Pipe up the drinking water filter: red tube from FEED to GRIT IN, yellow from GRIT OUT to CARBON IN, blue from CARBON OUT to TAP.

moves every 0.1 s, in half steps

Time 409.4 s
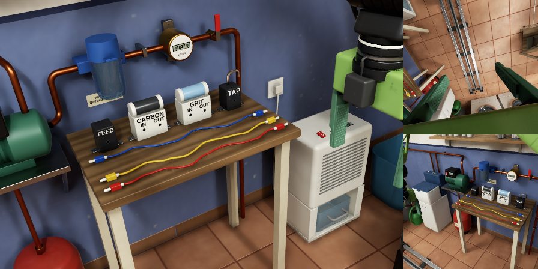C531 R547589364500600500547500412104e600432405

hold
B501500496
B502500487
B504500475
B506500462
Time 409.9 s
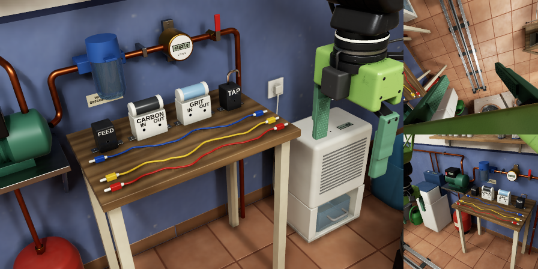C531 R539589372500600500542500409104e596432409

B508501450
B509501440
B510501433
B511502428
B512502424
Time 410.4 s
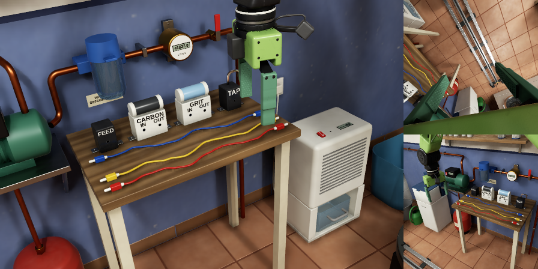C531 R511589415500600500519500402104e576432436

B512503423
B512504425
B511504429
B509505434
B508505442
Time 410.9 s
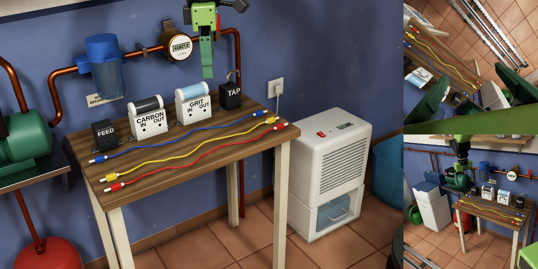C531 R493589468500600500492500400104e560432471

B507503452
B505503464
B502502476
B501501489
hold
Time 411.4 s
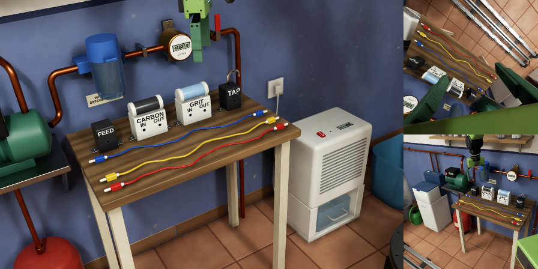C531 R490589488500600500482500402104e557432488

hold
hold
hold
hold
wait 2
R500506500
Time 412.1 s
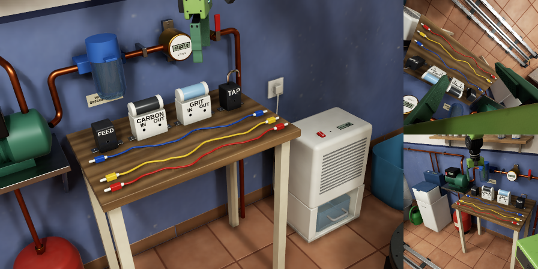C531 R490589487500600500483500402104e557432487

R500514500e500514500
R500524500e502524501
R500530500e503532499
R500534500e502536501
R500542500e500542500
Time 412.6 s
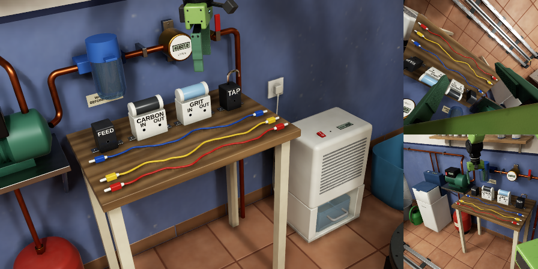C531 R490596487500600500483500402104e557438487

R500550500e496548499
R500554500e493550500
R500548500e496546499
R500542500e500542500
R500542500e500542500
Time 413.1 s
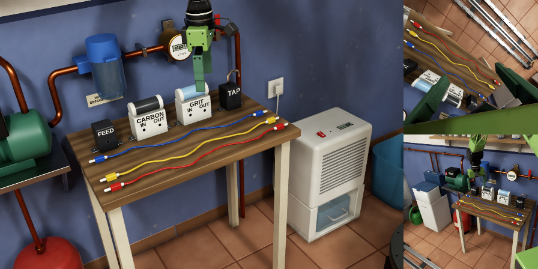C531 R490608487500600500483500402104e556451487

R500542500e500542500
R500542500e500542500
R500542500e500542500
R500540500e500542500
R500538500e502540501
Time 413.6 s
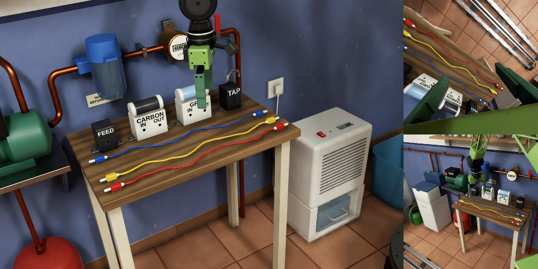C531 R490620487500600500483500402104e556462487

R500540500e500542500
R500542500e500542500
R500546500e498544499
R500542500e500542500
R500540500e500540500
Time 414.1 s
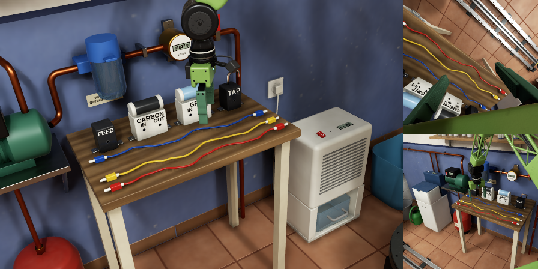C531 R490632487500600500483500402104e556474487

R500538500e500538500
R500538500e500538500
R500538500e500538500
R500536500e502538501
R500540500e500540500
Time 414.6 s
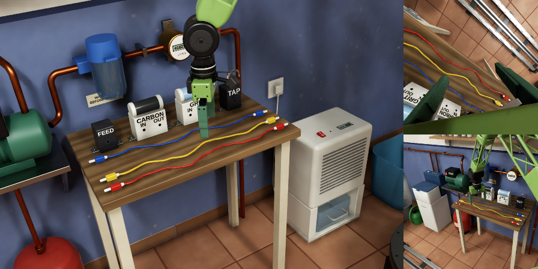C531 R490642487500600500483500402104e556484488

R500542500e500542500
R500542500e500542500
R500542500e500542500
R500540500e500540500
R500540500e500540500
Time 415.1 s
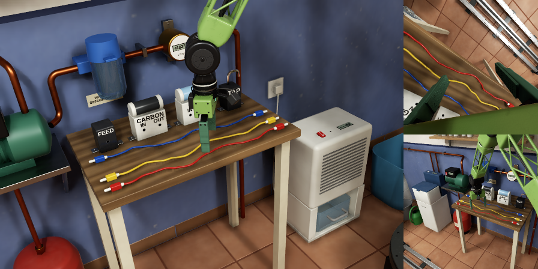C531 R490653487500600500483500402104e556495487

R500538500e500540500
R500540500e500540500
R500540500e500540500
R500540500e500540500
R500534500e504536501
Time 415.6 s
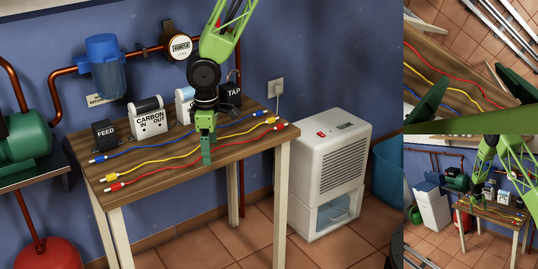C531 R490664487500600500483500402104e556506488

R500524500e507530500
R500516500e504520501
R500508500
hold
hold
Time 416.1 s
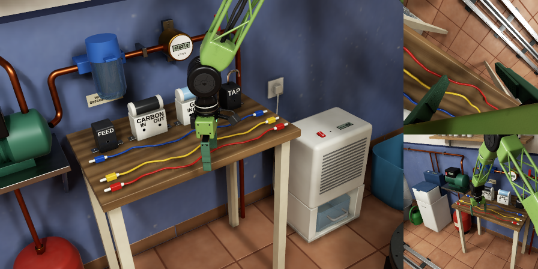C531 R490667487500600500483500402104e557510488

hold
hold
R498502499500500500460
R486498496499496502460
R468494491501490503460
R439490484501482506460
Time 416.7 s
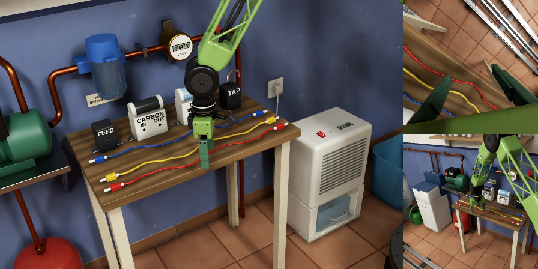C531 R487667486499600500486500401081e557511487

R411488475502474508460
R396490472501470510467
R393490470499470512500
R390494471499468512500
R389498468498468511500
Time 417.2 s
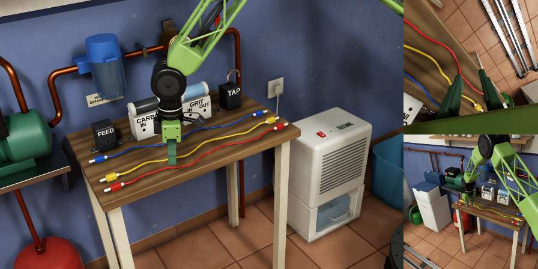C531 R460664479491600499513500401034e549521483

R389504468498468511500
R388506469497468512500
R393508470497468512500
R402512474496472509500
R428510479497478508500
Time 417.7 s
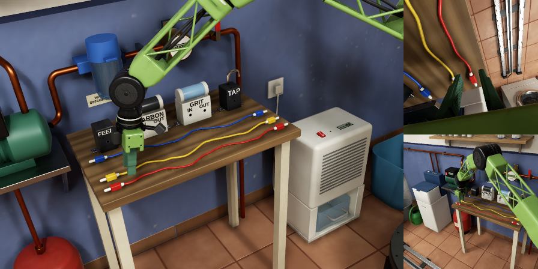C531 R432665471484598493541500409034e538538480

R454508486498486506500
R477502495
R491502499
R500500500499500502500
R500500500
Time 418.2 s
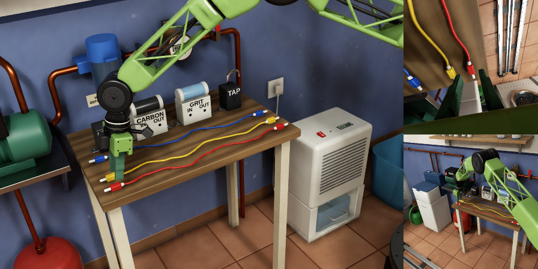C531 R425666469482598491546500411034e535543480

hold
hold
hold
R497516498
R493532496500498500492
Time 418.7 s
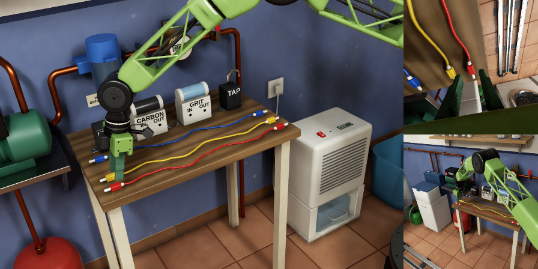C531 R425667469481598491546500411034e534544480

R492544494
R491542496
R492534497
R497522498
R498506499
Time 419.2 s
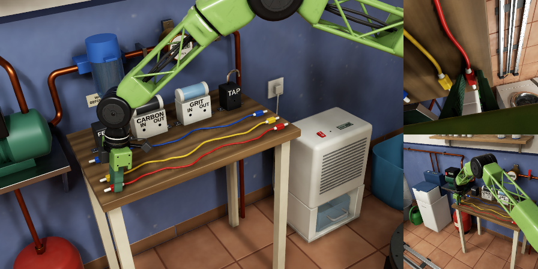C531 R423677468482598490547500412026e531551479

hold
hold
R500500500500500500474
hold
hold
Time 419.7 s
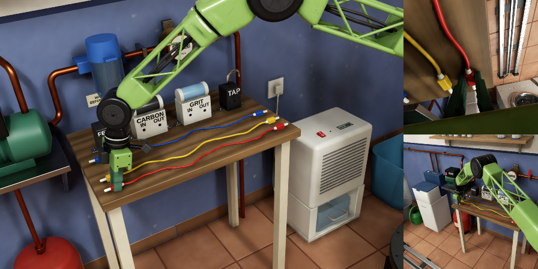C531 R423677468482598490547500412015e531552479

hold
hold
hold
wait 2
R499494502500502500500
R499486504500508500500
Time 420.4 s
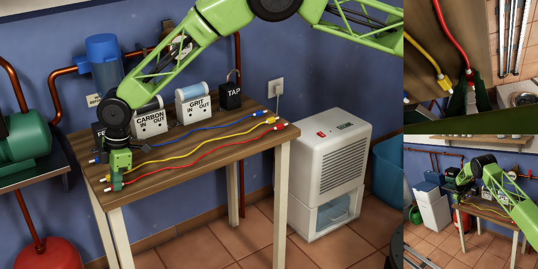C531 R423677468482598491547500412015e531552479

R497476508500518500500
R497472512500528500500
R495472518500534500500
R495472523500536500500
R492476526500536500500
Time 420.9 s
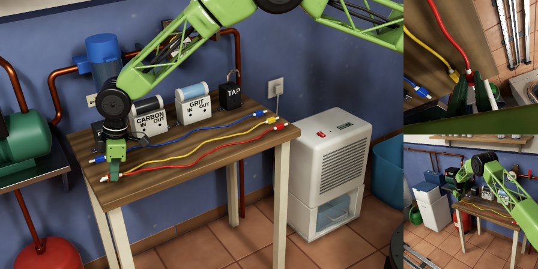C531 R422670472480598495523500403015e533547480

R492482531500538500500
R492488533500538500500
R494492534500536500500
R492494533500536500500
R491498535500536500500
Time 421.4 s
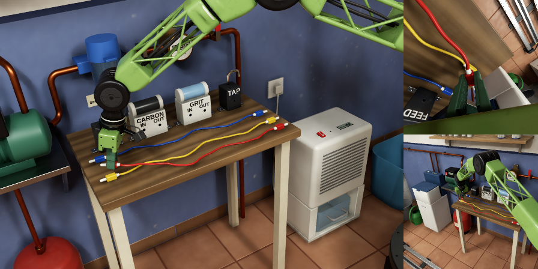C531 R420667481479598502488500401015e533547483

R490500537502536501500
R492502538502538501500
R493504536500538500500
R493506536500536500500
R493506536500536500500
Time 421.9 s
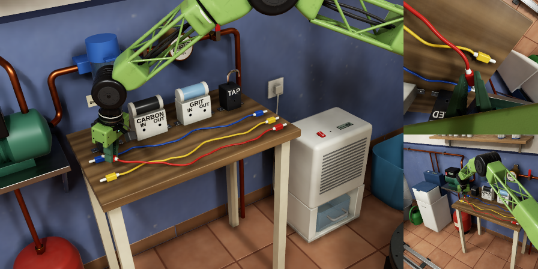C531 R418667491481598509455500411015e531550486

R492506533500538500500
R492506533500538500500
R492508533501536498500
R491508535500536500500
R492508533500536500500
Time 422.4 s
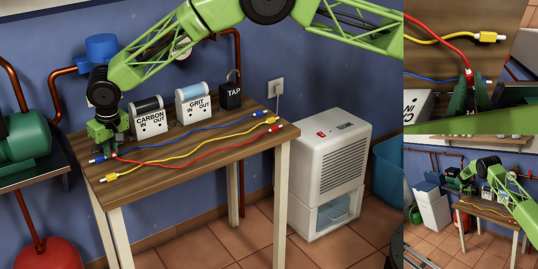C531 R416669500486598515427500431015e528557489

R492504533500536500500
R490506529500532500500
R493504522502524501500
R497500512502516501500
R499500504
